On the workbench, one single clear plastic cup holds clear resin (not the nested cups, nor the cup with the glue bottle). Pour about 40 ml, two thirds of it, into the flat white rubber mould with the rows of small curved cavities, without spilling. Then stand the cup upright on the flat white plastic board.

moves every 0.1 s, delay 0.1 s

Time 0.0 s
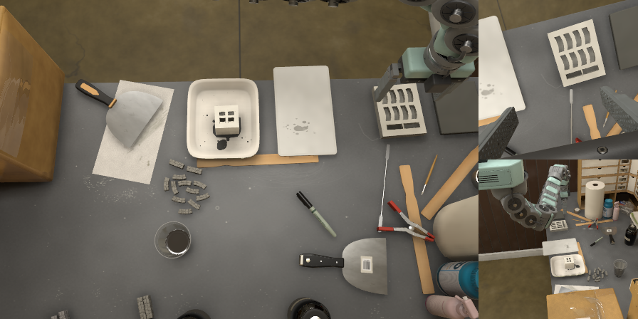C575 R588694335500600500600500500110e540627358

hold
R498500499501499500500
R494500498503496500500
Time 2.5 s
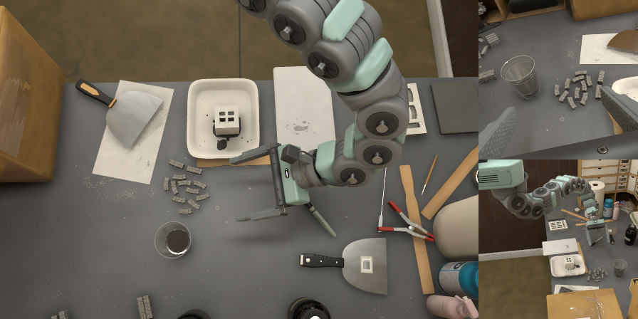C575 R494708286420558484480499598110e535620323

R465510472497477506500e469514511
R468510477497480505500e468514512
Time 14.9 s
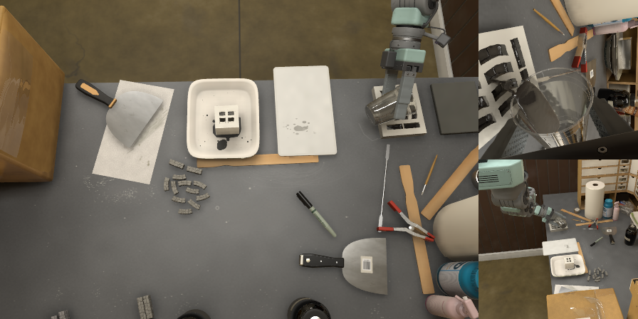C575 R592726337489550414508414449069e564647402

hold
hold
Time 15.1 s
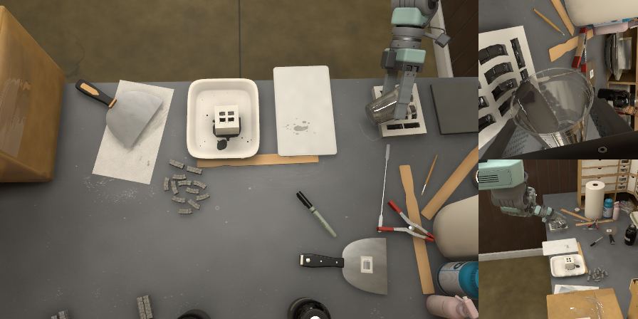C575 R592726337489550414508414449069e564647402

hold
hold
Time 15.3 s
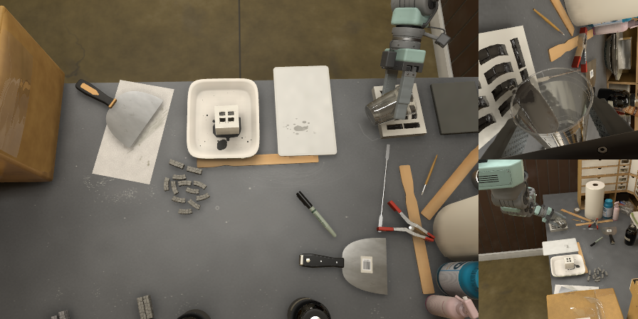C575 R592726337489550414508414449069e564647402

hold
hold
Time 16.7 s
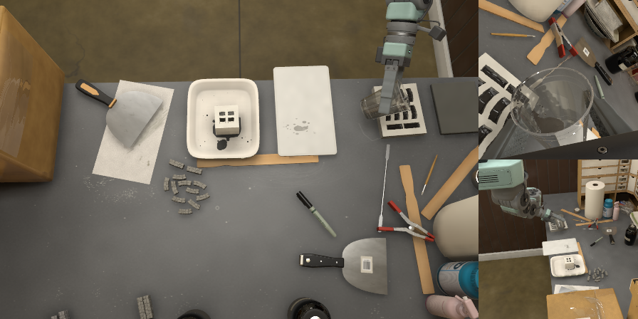C575 R589724338489550414449423461069e560645400

R499497501499505493500
R500498500499503496500
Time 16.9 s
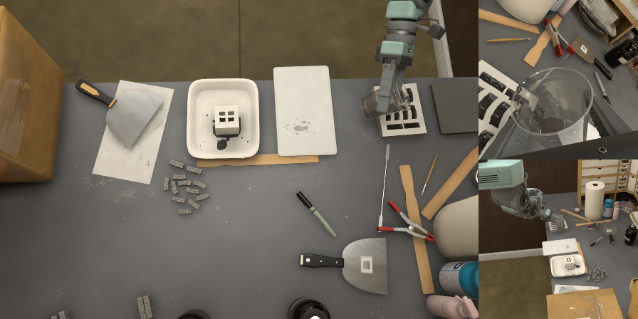C575 R588723339489550414442427464069e559645400

R500500501
hold
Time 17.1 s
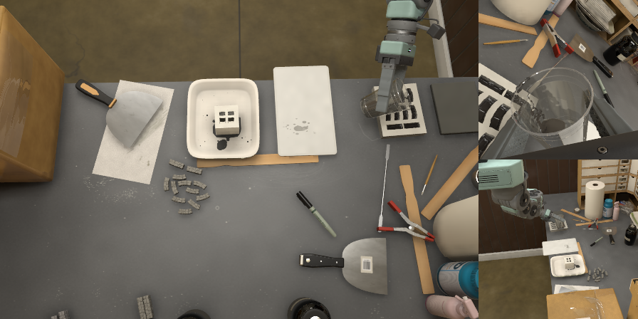C575 R588723339489550414440428466069e559645400

hold
hold
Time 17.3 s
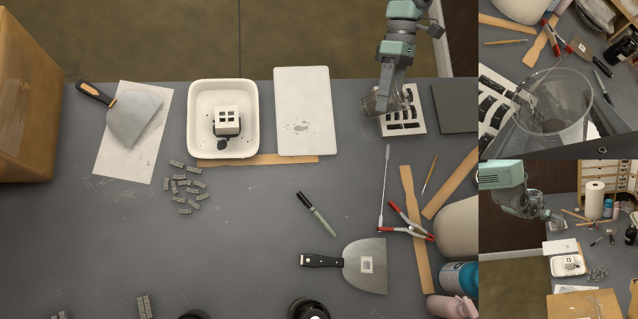C575 R588723339489550414440428466069e559646400

hold
hold
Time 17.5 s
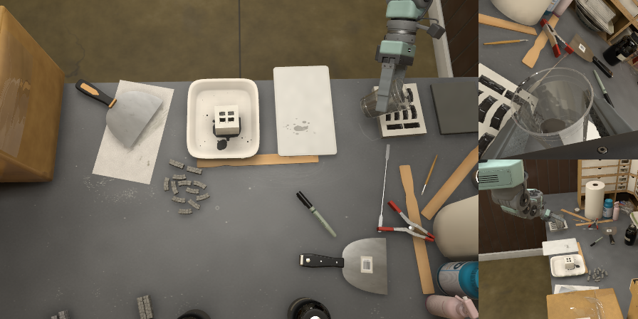C575 R588723339489550414440428466069e559646400

hold
hold
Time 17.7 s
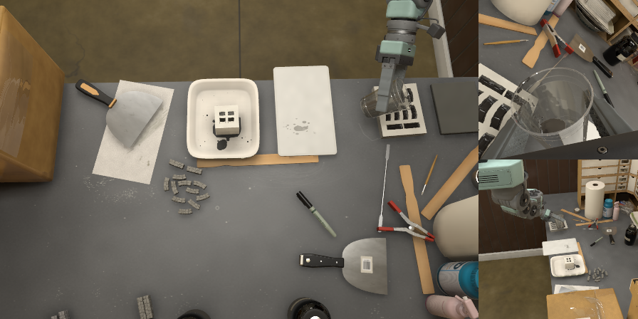C575 R588723339489550414440428466069e559646400

hold
hold
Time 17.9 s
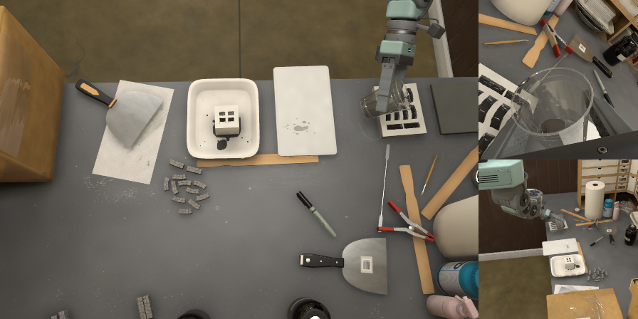C575 R588723339489550414440428466069e559646400

R497498499500502499500
R493497499500504497500
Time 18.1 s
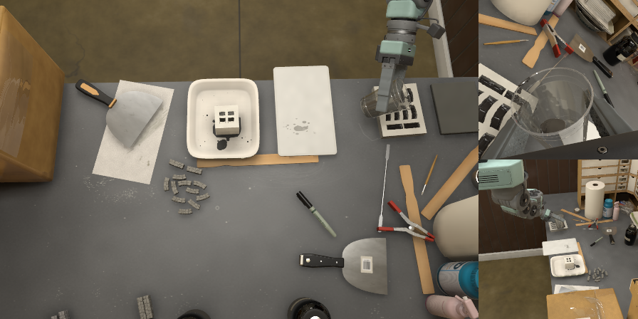C575 R588723339489550414440428466069e559646400

R488495499499507495500
R483494499498511492500
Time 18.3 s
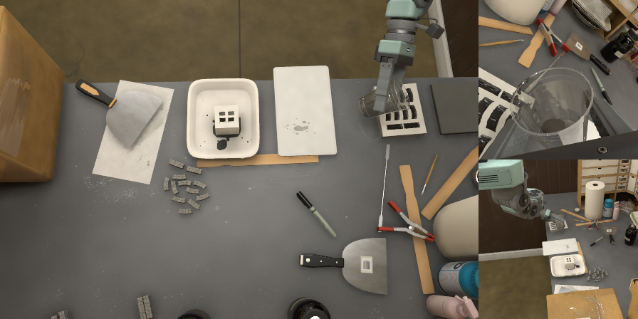C575 R586722339487550414436430468069e559645399

R481494499498513490500
R480495499498514489500
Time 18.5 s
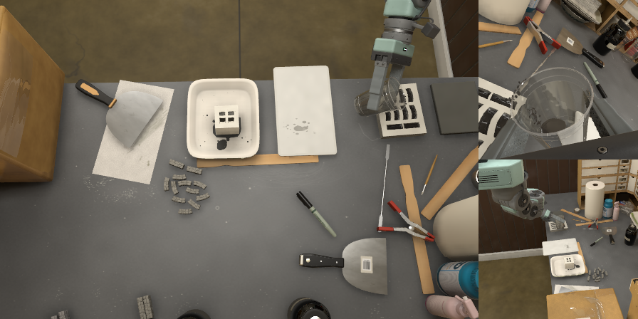C575 R583721339483550415429434475069e558644398

R481496499497515489500
R482497500497515489500e497499496
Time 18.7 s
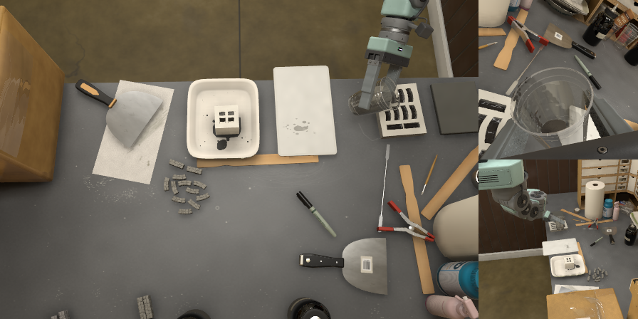C575 R578720339479550416422439484069e556643397

R482498500496514489500e500495498
R482498500496514489500e502495497
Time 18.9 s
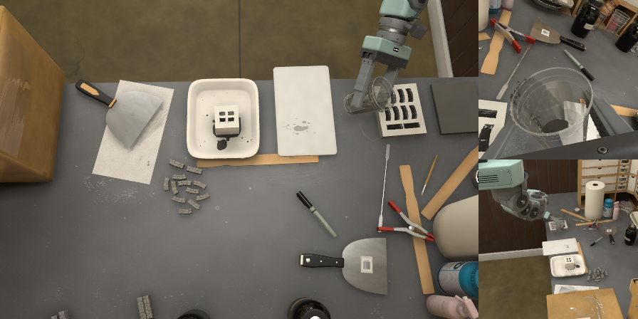C575 R575719339474550418416446494069e555643396

R483499501496514489500e503494498
R484499501496514489500e504495497
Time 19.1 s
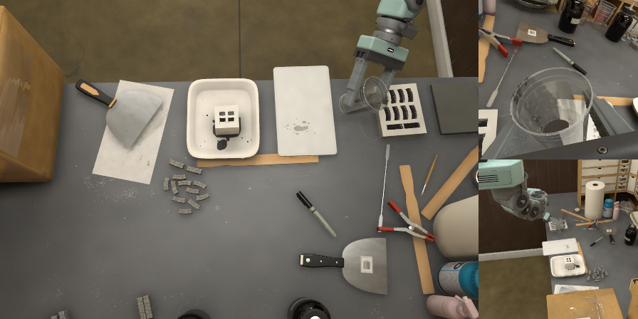C575 R571719339470550419412453504069e556642395

R484499501495514489500e504494499
R482500502495514489500e505493499
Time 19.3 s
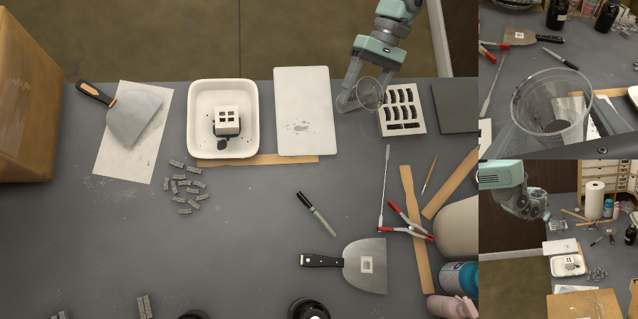C575 R567719339466550420409461514069e556641395

R483500502495514489500e503494498
R482501501494514489500e503495499
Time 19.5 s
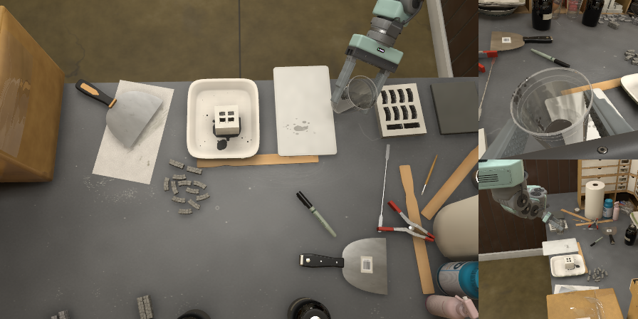C575 R563719340461550423408472528069e557639394

R483500501494514489500e505494497
R483500503494514490500e503497497
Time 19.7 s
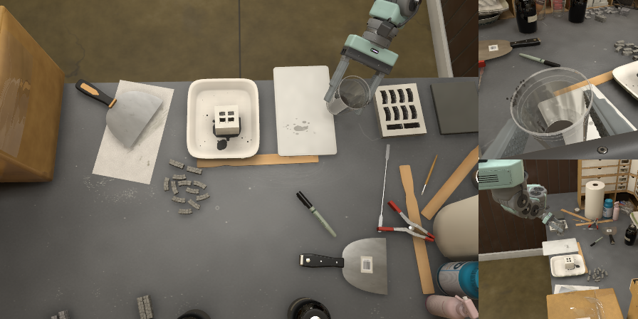C575 R560719340459550424409479535069e558638394

R481502503495515491500
R478504504495515491500
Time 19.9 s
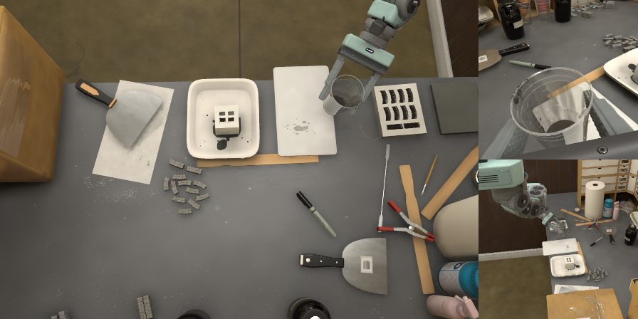C575 R556719340455550426412487545069e558637393

R476504504495515493500e505497496
R473506506495515495500
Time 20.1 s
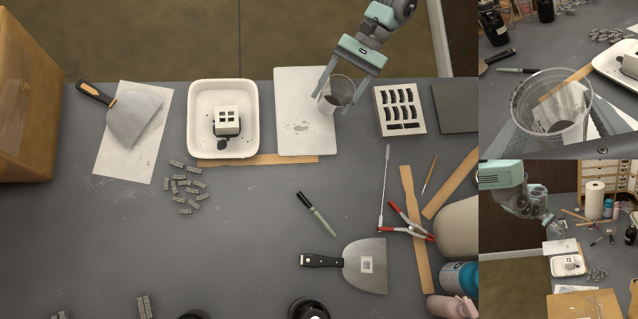C575 R551720341450550429417495555069e558638392

R474509508497514497500
R473515507500512499500e504508492
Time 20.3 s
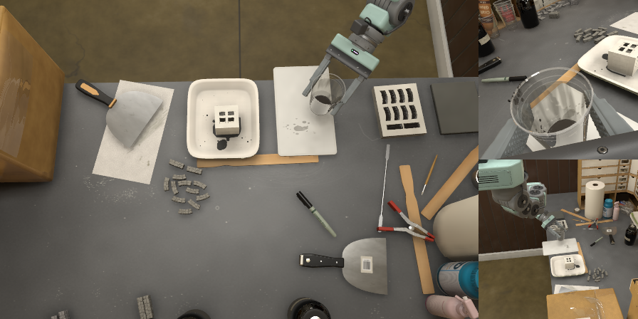C575 R546721343444549433423499564069e559637391

R481519505500508500500e504513497
R489520504500505500500
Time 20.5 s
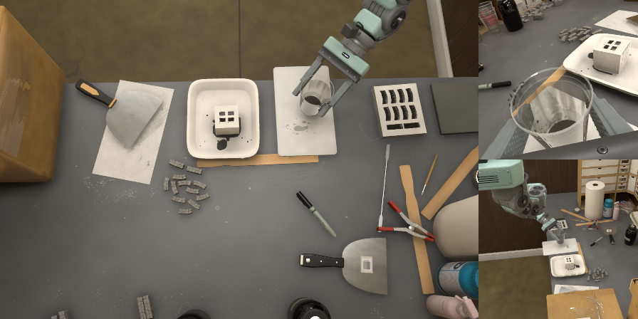C575 R540725344439549438429499570069e559639390

R495516502
R499510501
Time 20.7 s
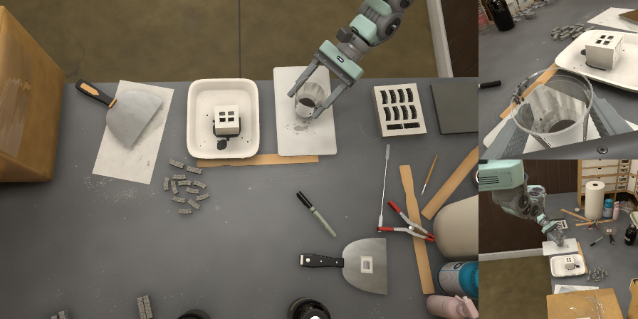C575 R538729345437549440431500572069e559643389

R500506500
R500504500
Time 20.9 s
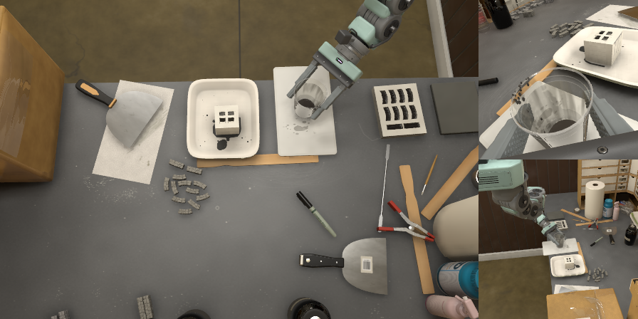C575 R538731345437549440431500572069e559646389

hold
hold
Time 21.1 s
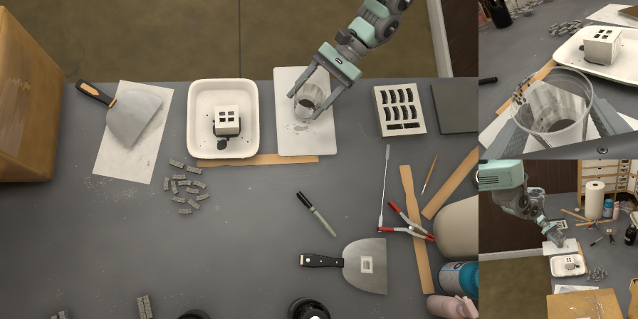C575 R539731345437549440431500572069e559646389

hold
hold
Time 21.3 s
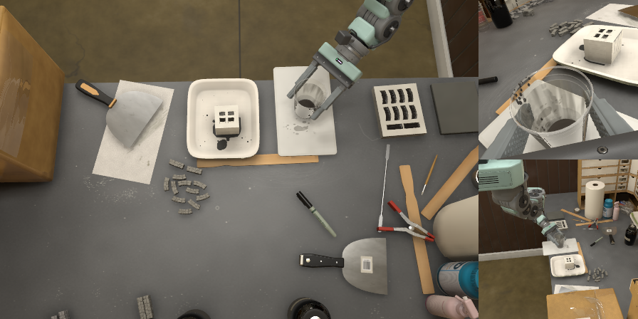C575 R539731345437550440431500572069e559647389

hold
hold
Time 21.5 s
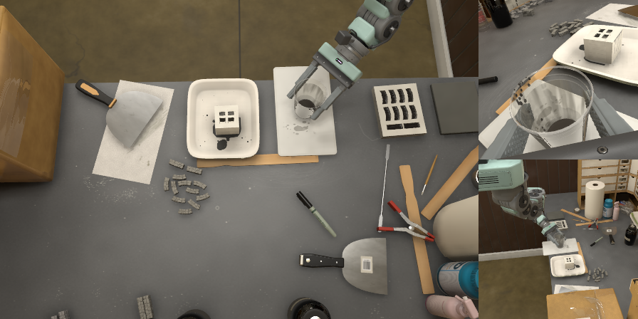C575 R539731345437550440431500572068e559647389

hold
hold
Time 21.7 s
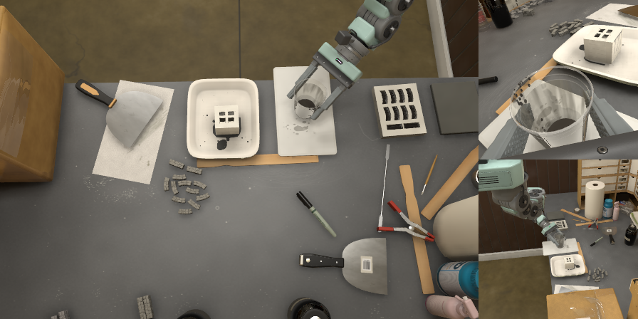C575 R539731345437550440431500572068e559647389

R499501499501500500516
hold
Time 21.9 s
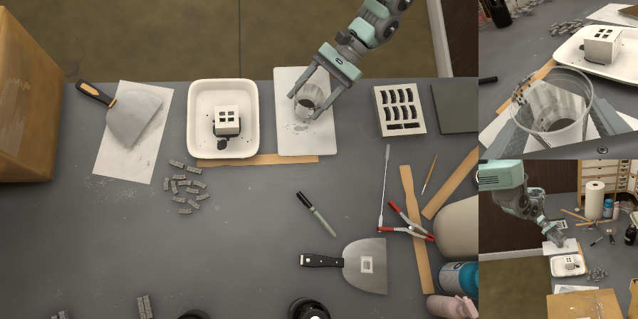C575 R539731345437550440431500572069e559646389

R499501499500500500500
hold
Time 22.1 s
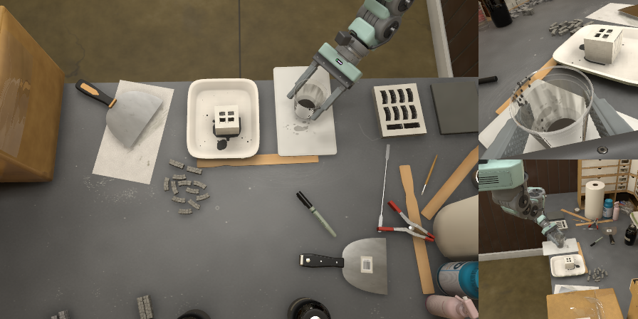C575 R539731345437550440431500572069e559646389

hold
hold
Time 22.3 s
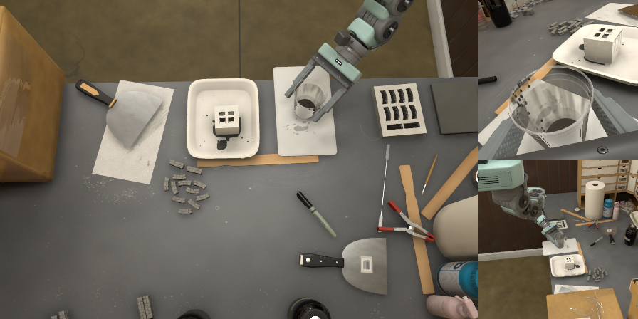C575 R538732345437550440431500572084e559647389

R503499502500500500526
R507497507
